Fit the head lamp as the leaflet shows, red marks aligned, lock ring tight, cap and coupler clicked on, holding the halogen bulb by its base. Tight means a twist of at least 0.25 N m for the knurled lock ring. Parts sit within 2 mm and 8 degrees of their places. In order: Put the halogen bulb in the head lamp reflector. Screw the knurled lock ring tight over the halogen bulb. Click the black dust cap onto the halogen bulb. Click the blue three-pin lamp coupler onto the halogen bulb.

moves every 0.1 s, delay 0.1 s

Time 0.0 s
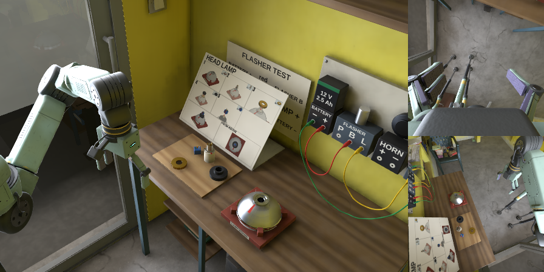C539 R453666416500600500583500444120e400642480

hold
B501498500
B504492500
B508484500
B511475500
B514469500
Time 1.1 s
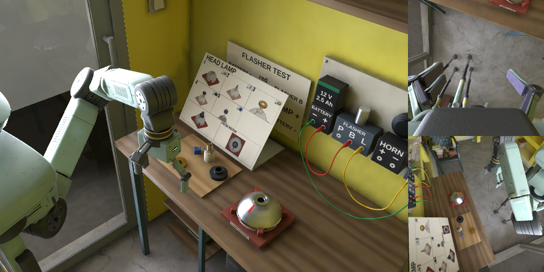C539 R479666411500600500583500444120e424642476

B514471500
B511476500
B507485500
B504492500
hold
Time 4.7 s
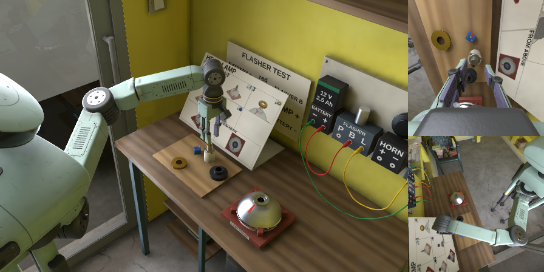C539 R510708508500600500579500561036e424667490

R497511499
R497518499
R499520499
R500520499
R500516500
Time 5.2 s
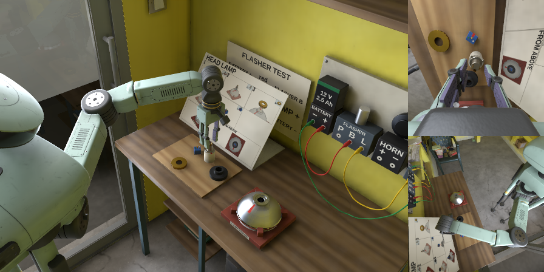C539 R509714508500600500579500561036e422670491

R500511500
R500506500
hold
hold
R500500500500500500464
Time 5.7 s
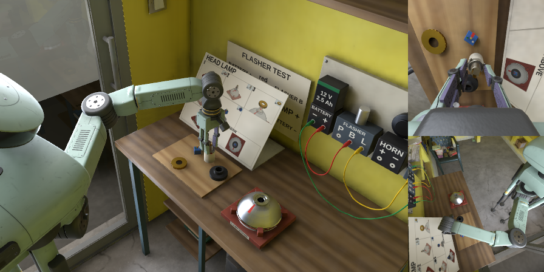C539 R509720507500600500579500561036e421672492

hold
hold
hold
hold
hold
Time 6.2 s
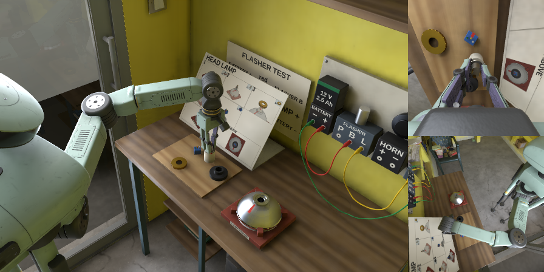C539 R509720507500600500579500561021e421672492

hold
hold
hold
hold
R500498500
R500496500
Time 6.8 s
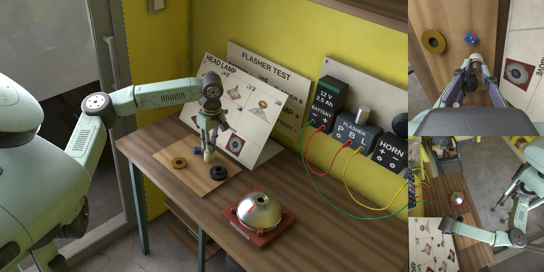C539 R509720507500600500579500561020e421672492

R500489500
R500482500
R500469500500503500500
R502460497500507500500
R509462484500512500500
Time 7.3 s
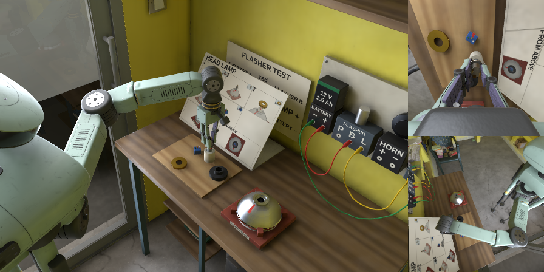C539 R509711508500600500580500560020e422668491

R517469470500516500500
R522478461500519500500
R524483457500521500500
R525489457500521500500
R527490455500522500500
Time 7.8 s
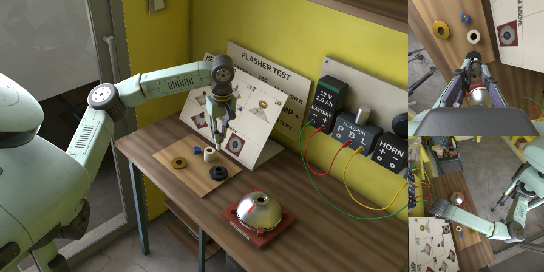C539 R517696492500600500594500534020e431661487

R526493455499522500500
R526494455499522500500
R526495455500521500500
R527496454500521500500
R526498455500521500500
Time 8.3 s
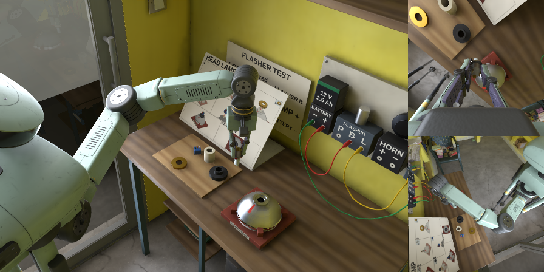C539 R531692468500600500600500495020e446659481

R526501455499522499500
R524503458499520499500
R522506461500518500500
R517509471500514500500
R510510483500509499500
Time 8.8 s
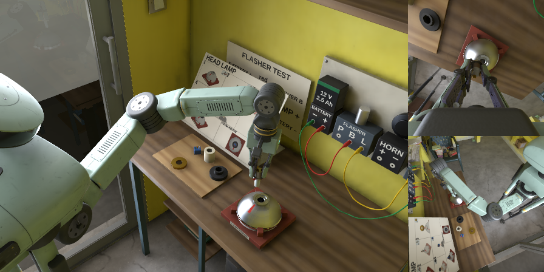C539 R544693445500600500591500458020e462660472

R504507493499505499500
hold
R500500499500500500500
R500499500
hold
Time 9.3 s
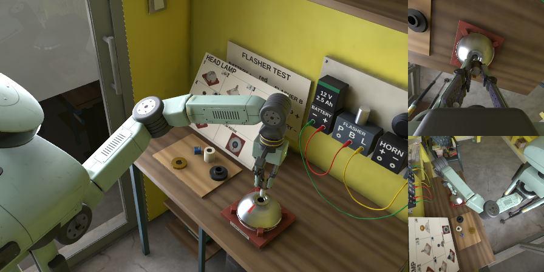C539 R547696441500600499587499450020e465662470

hold
R499501501
R498502501500499500500
R499504500
R500507500
R500514500
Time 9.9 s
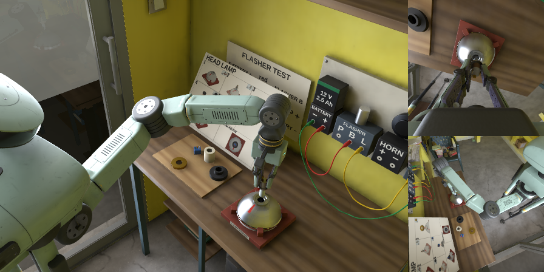C539 R546697441500600500587500451020e465662471

R500520500
R500522500
R500520501
R500517500
R500513500
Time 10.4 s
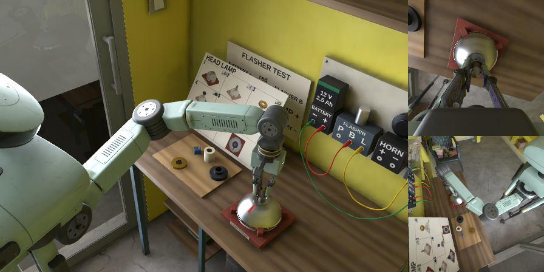C539 R546706441500600500587500451020e464666473

R500509500
R500507500
R500505500
R500504500
hold
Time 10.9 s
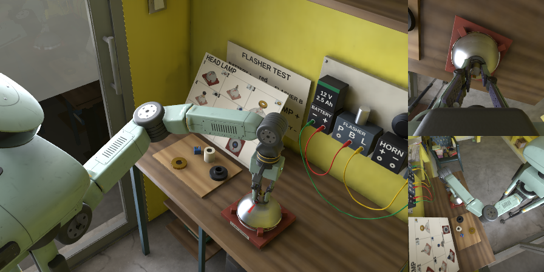C539 R546711441500600500587500451020e464669474

hold
R500502500500500500510
hold
hold
hold
